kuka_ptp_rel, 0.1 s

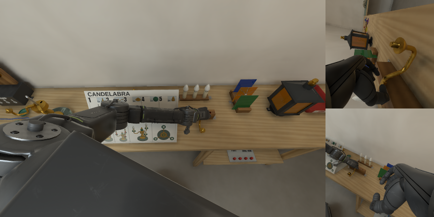R joints 65 92 -64 101 127 -65 -21, 424 -380 1202, -21 36 -91, 86 50 0, 13, tips 14 21 91, 14 58 92, 6 36 62, -8 34 56, -18 32 51. L joints 39 20 -78 77 0 -32 12, 555 9 870, 55 19 -81, -42 91 -7, 13, tips 14 -21 91, 14 -58 91, 5 -36 62, -8 -34 56, -18 -33 50. Torso joints 886. Base. Head 26 57. Camera 116 28 1542, 49 24 -84, 43 -90 0

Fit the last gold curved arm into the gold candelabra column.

L: PTP_REL {A1 0.03, A2 -0.51, A3 0.04, A4 -1.29, A5 -0.07, A6 0.79, A7 -0.03}
L: GRIP(13.1)
